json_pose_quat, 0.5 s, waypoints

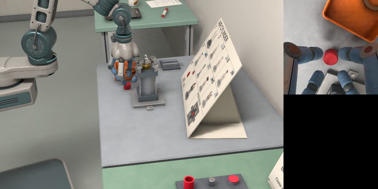R 515 -190 50, 0 0 -100, 80 -60 0, 44, tips 0 -31 158, 31 0 157, 0 31 157, -31 0 157. Base. Camera 98 -1490 767, 30 81 -51, 93 -37 -4
{"arm": {"position": [0.515, -0.190, 0.050], "rotation": [0.000, 0.894, 0.448, -0.001], "gripper": 0.044, "thumb": [0.000, -0.031, 0.158], "index": [0.031, 0.000, 0.157], "middle": [0.000, 0.031, 0.157], "ring": [-0.031, 0.000, 0.157]}, "base": [0.000, 0.000, 0.000]}

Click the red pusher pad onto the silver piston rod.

{"arm": {"position": [0.515, -0.192, 0.022], "gripper": 0.033, "thumb": [0.000, -0.026, 0.157], "index": [0.025, 0.000, 0.156], "middle": [0.000, 0.025, 0.156], "ring": [-0.025, 0.000, 0.156]}}
